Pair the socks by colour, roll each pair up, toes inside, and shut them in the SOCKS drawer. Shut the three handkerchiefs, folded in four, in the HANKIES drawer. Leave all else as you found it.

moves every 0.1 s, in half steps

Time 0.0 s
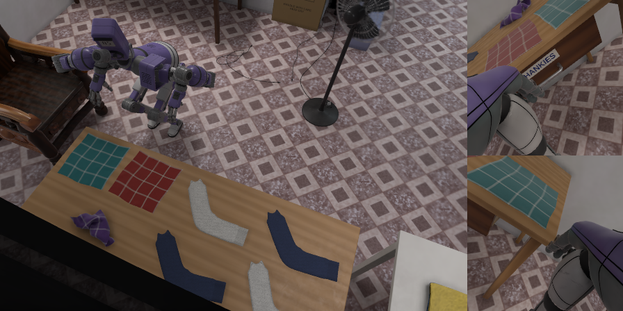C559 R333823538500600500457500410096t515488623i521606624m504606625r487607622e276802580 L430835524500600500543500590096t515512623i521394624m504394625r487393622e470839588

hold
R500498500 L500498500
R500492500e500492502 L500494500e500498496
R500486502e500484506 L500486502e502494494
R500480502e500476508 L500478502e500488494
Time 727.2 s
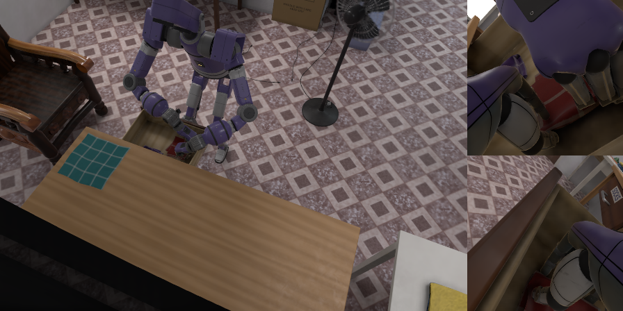C559 R449874497497600492593500462010t515528624i515565625m507542572r490540566e373814556 L441874476496600492592500462010t515472624i515435626m507458572r490460565e526810502

Rm500501502 Lm499499502
hold
Lm500499502
Rm500501501
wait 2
L501502502
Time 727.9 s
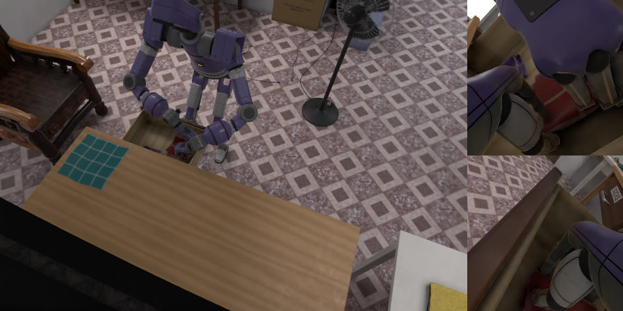C559 R449874497497600492593500462014t515527624i515567625m507544574r490540566e373814556 L441874476496600492592500462013t515474625i515433625m507456575r490459566e526810502

hold
L502500499
hold
R501500502
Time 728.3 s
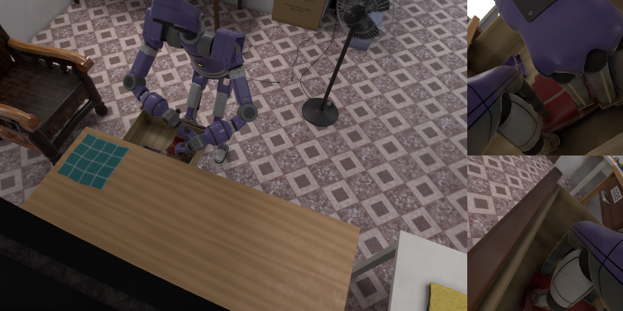C559 R449874497497600492593500462014t515527624i515567625m507544574r490540566e373814556 L441874476496600492592500462013t515474625i515433625m507456575r490459566e526810502

L500500500501500497500
hold
L500500500500500500500
hold
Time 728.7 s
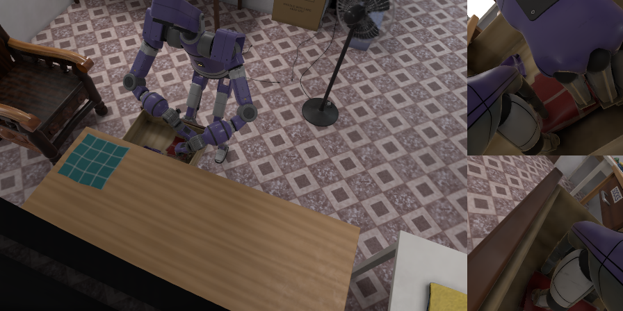C559 R450874497497600492593500462014t515527624i515567625m507544574r490540566e373814556 L441874476497600492592500462013t515474625i515433625m507456575r490459566e526810502

R502494499 L500494500
R502480499 L500482500
R501464497e491484489 L502464499
R501452497 L502452499
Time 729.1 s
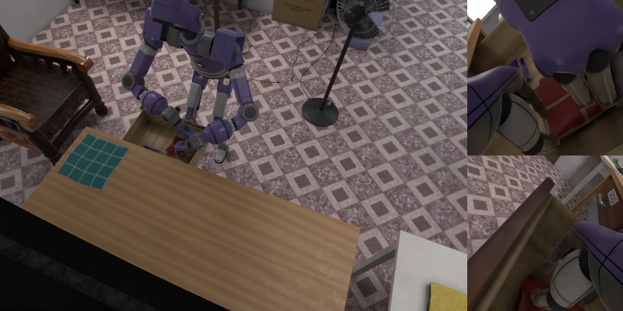C559 R450868497497600492593500462014t515527624i515567625m507544574r490540566e372812555 L441868476497600492592500462013t515474625i515433625m507456575r490459566e527809501

R498444501502504499500 L502444499500496500500e516476487
R492438501502510499500 L502438499503492501500e521474487
R480438504501514497500 L501436497503488503500
R466440508501516497500 L501440497503484503500
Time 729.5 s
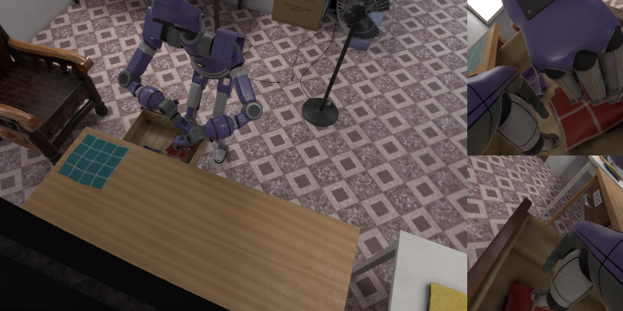C559 R447855497498600493589499455014t515527624i515567625m507544574r490540566e368809555 L442855475496600493595501469013t515474625i515433625m507456575r490459566e531804499

R452442510501518497500 L501442497502482504500
R441444510500518496500 L499444498502482504500
R437448510500516496500 L499448498503484503500
R434454508501516497500 L499454498503484503500
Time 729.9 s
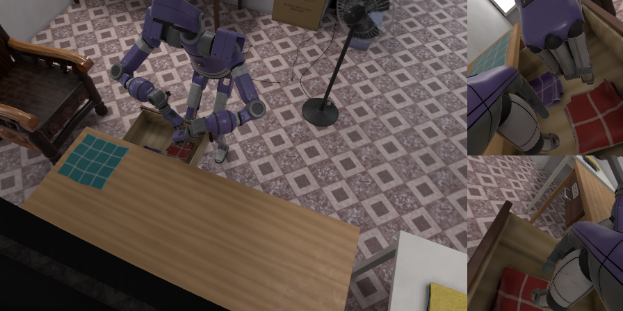C559 R434843500499600493582496443014t515527624i515567625m507544574r490540566e358803562 L441843475495600494598504482013t515474625i515433625m507456575r490459566e535800498

R438460507501518497500 L500460496503482503500
R442466503501520497500 L498466496503482501500
R447472499501522497500 L498470494501478502500
R452476494501526497500 L497474493501476502500
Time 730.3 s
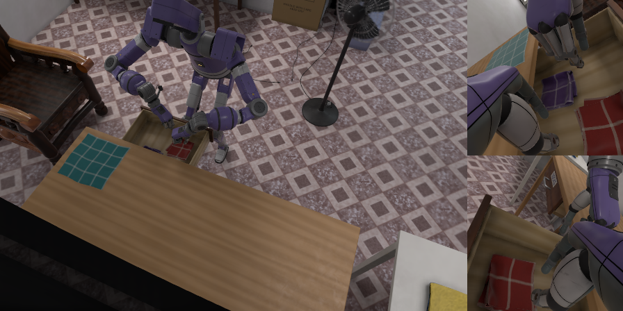C559 R421835500501600493572495431014t515527624i515567625m507544574r490540566e351798570 L441835474494600495600506498013t515474625i515433625m507456575r490459566e537798498

R455478491499528498500 L495478493503474501500
R451478488499528498500 L493478490502472504500
R451480486499528498500 L492478486502472504500
R451480482499528498500e486482513 L491480484501474502500
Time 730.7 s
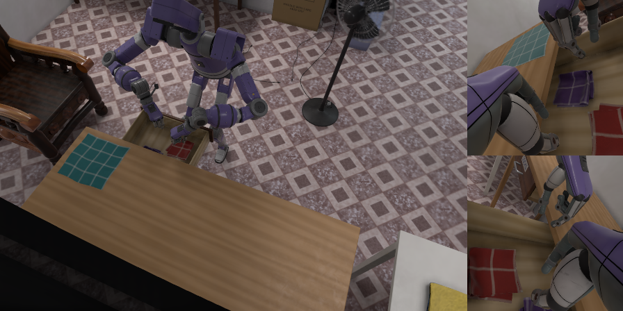C559 R411831497501600493555493417014t515527624i515567625m507544574r490540566e347795575 L440831471493600495598508518013t515474625i515433625m507456575r490459566e537798498

R451482477501530497500e487482510 L488482483500474500500
R450482474501530497500 L488482481501472502500
R450484474499528498500 L487484479501472502500
R451486471499528498500 L484488478501474502500
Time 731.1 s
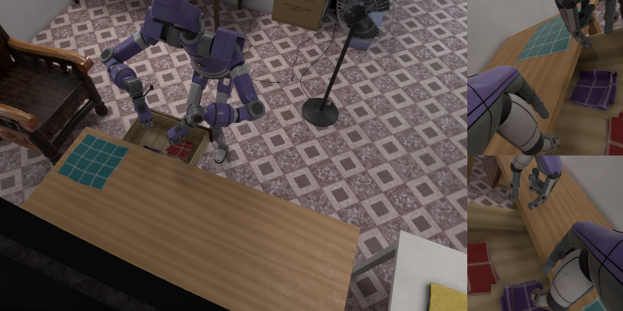C559 R400827492501600493535493407014t515527624i515567625m507544574r490540566e345792577 L437827467493600494592508538013t515474625i515433625m507456575r490459566e533799497

R451488467499528498500 L483488475501474502500
R449490463499528498500 L482490473503472501500
R452492464499528498500 L483492475501474502500
R460496467500524500500 L484496478501478502500
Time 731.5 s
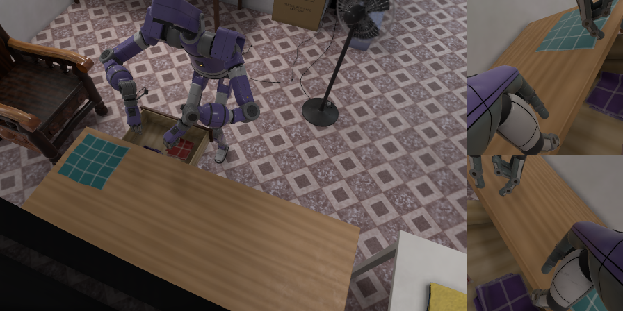C559 R389825484501600492515492401014t515527624i515567625m507544574r490540566e346792575 L433825462493600494582509556013t515474625i515433625m507456575r490459566e527801495

R466496471498520501500 L487498479500480500500
R475498476500516500500 L489498485500484500500
R485500485500510500500 L494498492500492500500
L498500494
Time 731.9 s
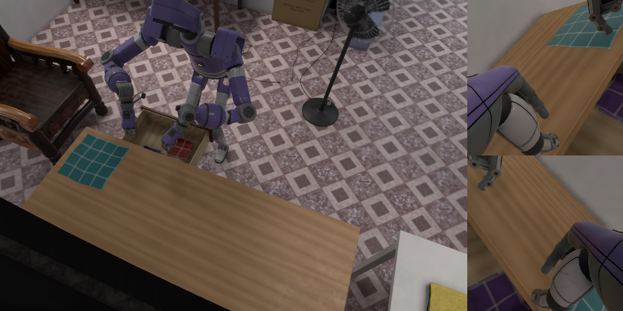C559 R384825479501600492505492400014t515527624i515567625m507544574r490540566e347792572 L431825459494600494577509564013t515474625i515433625m507456575r490459566e523802494

R497500499
hold
R500500500
B501499500
B502496500
B503491500
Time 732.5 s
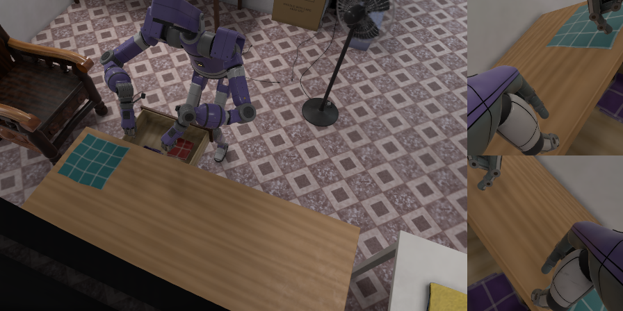C559 R384825479500600492505492400014t515527624i515567625m507544574r490540566e346792572 L431825458493600494577509563013t515474625i515433625m507456575r490459566e522802494

L498500501 B505486500
B507481500
B509477500
B510474501
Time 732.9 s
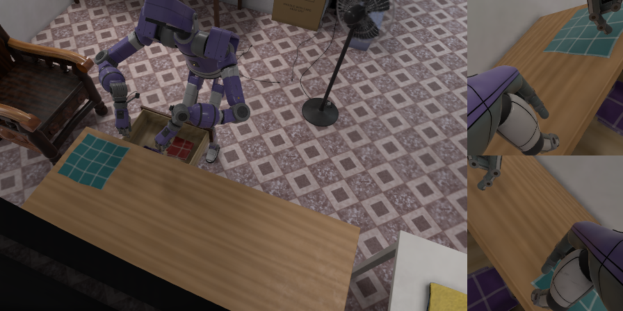C559 R375825480500600492505492400014t515527624i515567625m507544574r490540566e338792573 L422825459494600494577509563013t515474625i515433625m507456575r490459566e513802495

B511470501
B512467500
B513465500
B513465501
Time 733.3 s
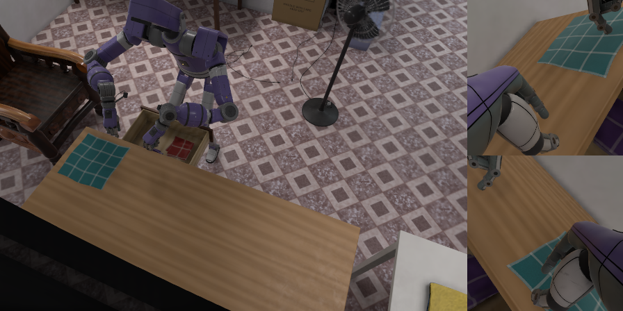C559 R360825480501600492505492400014t515527624i515567625m507544574r490540566e322792573 L407825460494600494577509564013t515474625i515433625m507456575r490459566e498802495

B513465501
B513464500
B513464500
B513465500
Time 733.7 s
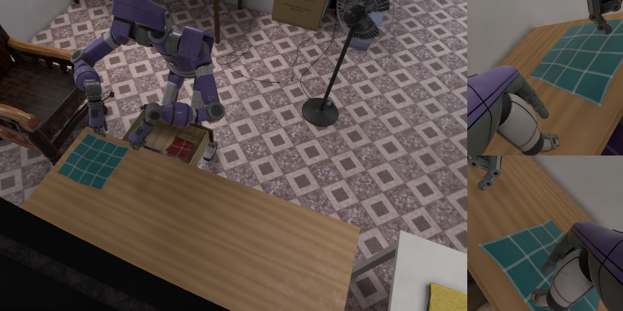C559 R343825481501600492505492400014t515527624i515567625m507544574r490540566e306792574 L390825460494600494577509564013t515474625i515433625m507456575r490459566e482802496

B513466501
B511470501
B510473500
B509476500
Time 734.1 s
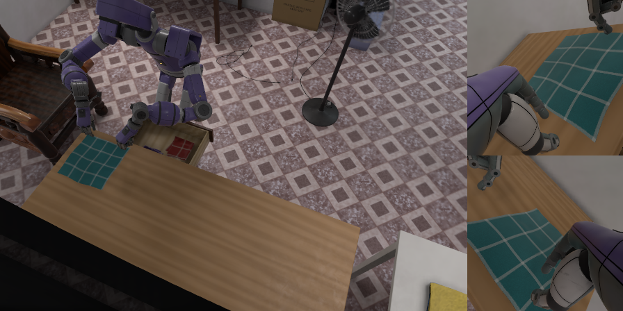C559 R329825481501600492505492400014t515527624i515567625m507544574r490540566e291792574 L376825461494600494577509564013t515474625i515433625m507456575r490459566e467802497

B507480500
B506484500
B504489500
B502494500
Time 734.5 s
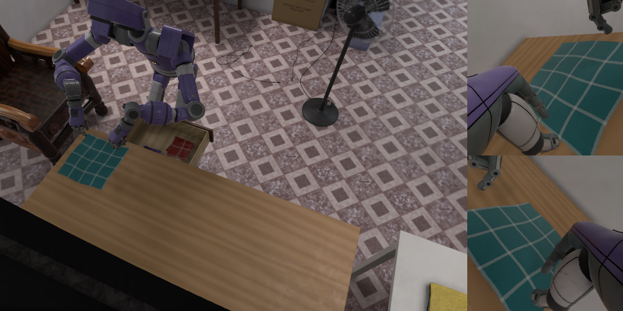C559 R321825482501600492505492400014t515527624i515567625m507544574r490540566e283792574 L368825461494600494576509564013t515474625i515433625m507456575r490459566e459802497

hold
hold
hold
hold
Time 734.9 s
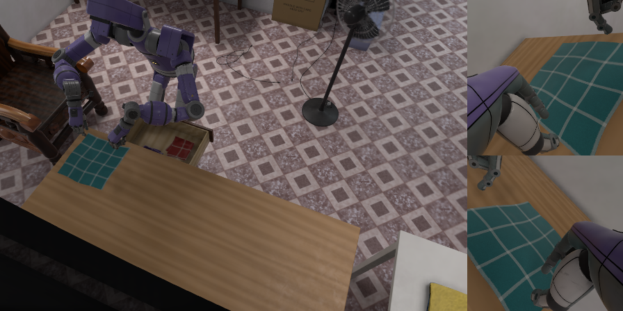C559 R321825482501600492505492400014t515527624i515567625m507544574r490540566e283792574 L368825461494600494576509564013t515474625i515433625m507456575r490459566e459802497

hold
R496502495502504499500i500499500 L497502497502496499500t500499500
R490506491502510499500t500504499i500495499m500500499r500501499 L491506495502490499500
R486512488503516501500t500500501i500499500m499500500r500501500 L486512493503482497500
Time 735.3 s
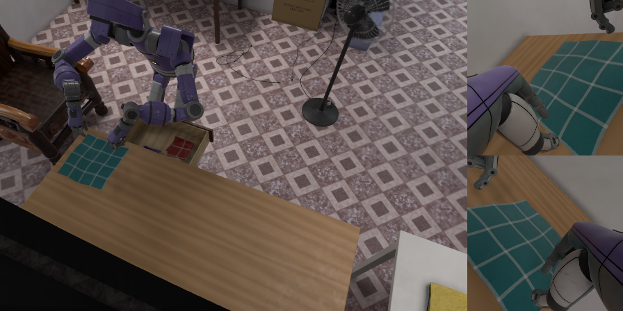C559 R320825481501600493502493400012t515528624i515566625m507544574r490540566e283792574 L367825461494600495574508567013t515473625i515433625m507456575r490459566e457802497

R483518485504520500500t500503500i500497499 L484518492503478497500
R482524484506522500500t500499501i500502501m500500501 L484524492503474497500
R483530485506526500500t500499500 L486528493505472496500
R487534490506528500500 L488532492505472496500
